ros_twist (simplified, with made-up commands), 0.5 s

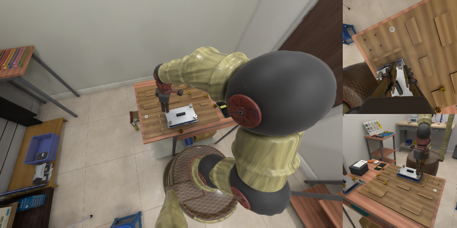R 431 128 111, 0 0 -100, 95 -31 0, 20. Camera 38 179 763, 46 -10 -88, -21 -98 0

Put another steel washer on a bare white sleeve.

twist: {linear: {x: -0.011, y: -0.030, z: -0.006}, angular: {x: -0.02, y: 0.00, z: 0.00}}
gripper: {position: 0.018}
